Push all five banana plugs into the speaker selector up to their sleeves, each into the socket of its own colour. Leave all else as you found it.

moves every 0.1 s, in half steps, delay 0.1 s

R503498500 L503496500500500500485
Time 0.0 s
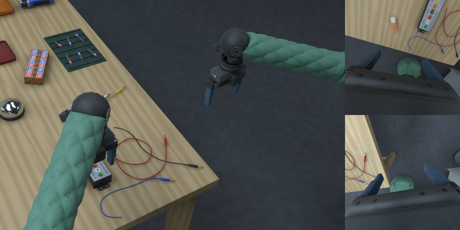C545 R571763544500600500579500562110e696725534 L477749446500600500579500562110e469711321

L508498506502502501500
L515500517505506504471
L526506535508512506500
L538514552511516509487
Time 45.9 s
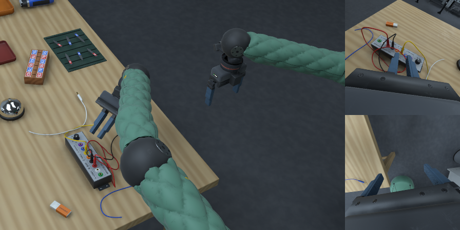C545 R571763544500600500579500562110e696725534 L473779506451556433419500558020e512707421

hold
hold
hold
hold
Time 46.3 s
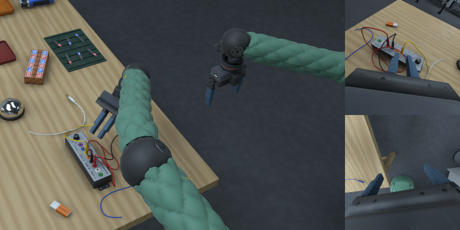C545 R571763544500600500579500562110e696725534 L473779506451556433419499559020e512707421

hold
hold
hold
hold
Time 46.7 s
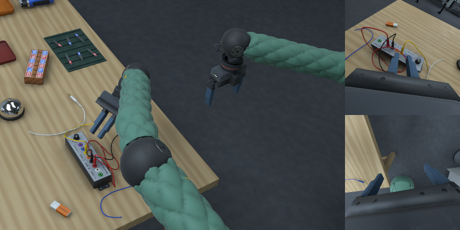C545 R571763544500600500579500562110e696725534 L473779506451556433419499559020e512707421

hold
hold
hold
hold
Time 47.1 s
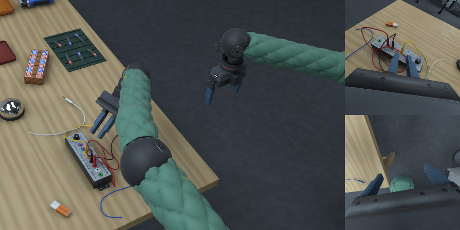C545 R571763544500600500579500562110e696725534 L473779506451556433419499559020e512707421

hold
hold
hold
hold
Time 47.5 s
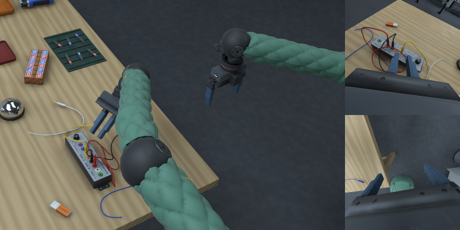C545 R571763544500600500579500562110e696725534 L473779506451556433419499559020e512707421

hold
hold
hold
hold
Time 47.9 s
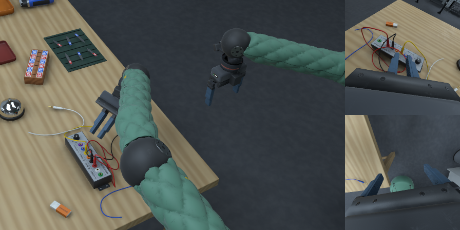C545 R571763544500600500579500562110e696725534 L473779506451556433419499559020e512707421

hold
hold
hold
hold
